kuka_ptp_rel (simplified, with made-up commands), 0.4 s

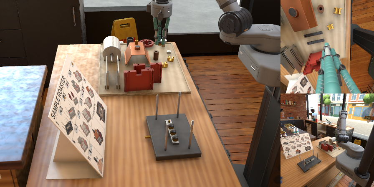R joints 3 47 34 98 -15 56 -5, 467 -303 180, 0 0 -100, -86 -51 0, 21. Torso joints 867. Base. Camera 740 1237 877, -10 -83 -54, -99 11 2

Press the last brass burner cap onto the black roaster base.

PTP_REL {A1 -10.97, A2 3.01, A3 -7.57, A4 12.08, A5 1.72, A6 -5.40, A7 9.46}
GRIP(12.0)
